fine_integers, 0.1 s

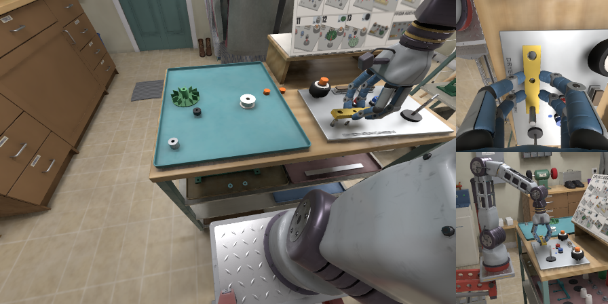R 581 -214 55, -1 0 -100, 100 -6 -1, 20, tips 18 -17 146, 18 18 146, -18 18 146, -18 -18 146. Base. Camera 318 179 317, 57 -9 -81, -16 -99 0
58140,-21401,5501,-22850,-21461,39,1963,1816,-1720,14601,1842,1843,14612,-1842,1800,14559,-1842,-1775,14568,0,0,0

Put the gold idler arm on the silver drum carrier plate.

57405,-21141,4795,-22816,-21511,48,491,1816,493,13549,1842,-1359,12989,-1842,-1196,13045,-1842,1153,13078,0,1,1
